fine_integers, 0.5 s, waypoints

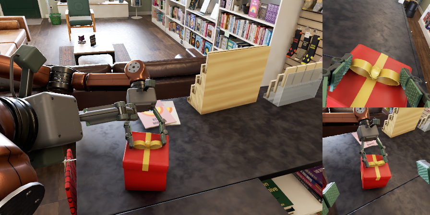R 492 -288 375, 48 69 -54, 87 -34 35, 138. L 636 -102 151, -8 -86 -50, -100 6 6, 91. Camera 491 -662 632, 27 81 -52, 95 -30 3
49158,-28833,37483,-19657,-16299,-13482,13800,63572,-10241,15076,15488,-15817,8210,9088

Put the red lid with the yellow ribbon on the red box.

49166,-28827,37462,-19659,-16303,-13486,13800,63341,-9698,13789,14892,-15594,9034,8572
